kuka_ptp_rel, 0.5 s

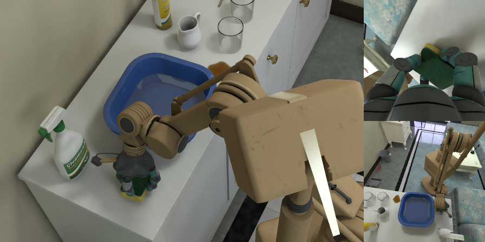R joints -40 56 145 24 96 77, 408 435 47, -34 25 -91, 74 -53 -42, 51, tips 0 -18 121, 39 23 120, -39 22 120. Torso joints 120. Camera -374 420 1509, 54 -10 -84, -29 -95 -8

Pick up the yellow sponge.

PTP_REL {A1 1.69, A2 -14.18, A3 -8.97, A4 -0.94, A5 -4.71, A6 11.80}
GRIP(36.2)
